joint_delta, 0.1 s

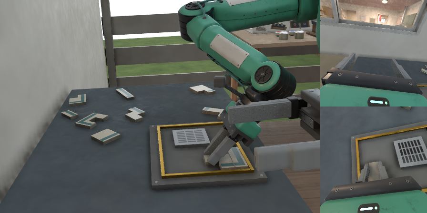R joints 84 -2 -107 111 -138 92 114, 460 126 31, 62 5 -79, 8 -100 -1, 28. L joints -13 29 43 142 -133 54 -1, 460 475 256, 100 4 -7, 4 -100 -7, 110. Torso joints 591. Base. Camera 539 797 414, 4 -93 -36, -100 -3 -5

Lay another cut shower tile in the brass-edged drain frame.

R500500499499500499499527 B500500500
